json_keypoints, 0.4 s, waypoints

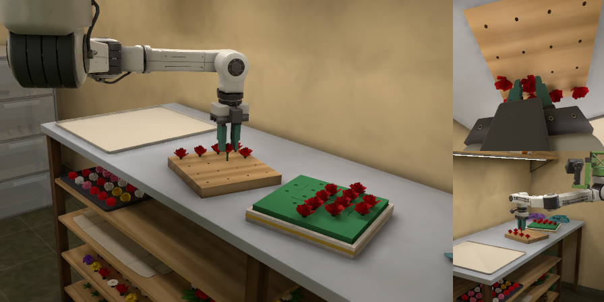R 858 110 73, 0 0 -100, -96 28 0, 29. Base. Camera 9 -755 484, 66 67 -33, 73 -69 4
{"arm": {"points": [858.6, 110.3, 192.5, 882.0, 103.5, 72.5, 834.9, 117.0, 72.6]}, "base": [0.0, 0.0, 0.000]}

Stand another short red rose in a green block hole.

{"arm": {"points": [846.3, 65.9, 241.4, 868.8, 59.3, 121.3, 822.7, 71.8, 121.5]}, "base": [-0.3, -0.4, 0.000]}
